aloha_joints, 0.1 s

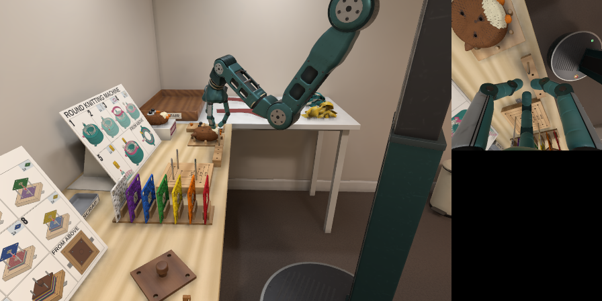R joints 3 23 105 -13 -90 -164, 535 -50 131, 0 0 -100, -92 39 0, 17, tips 0 -17 153, 15 8 152, -15 8 153. Torso joints 695. Base. Camera -50 853 503, 47 -78 -41, -86 -51 -1
[0.055, 0.398, 1.841, -0.221, -1.575, -2.868, 0.12, 0.000, -0.017, 0.153, 0.015, 0.008, 0.152, -0.015, 0.008, 0.153, 0.695, 0.000, 0.000, 0.000]

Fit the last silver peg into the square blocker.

[0.102, 0.395, 1.844, -0.196, -1.567, -2.906, 0.11, 0.000, -0.017, 0.153, 0.014, 0.008, 0.152, -0.014, 0.008, 0.152, 0.695, 0.000, 0.000, 0.000]
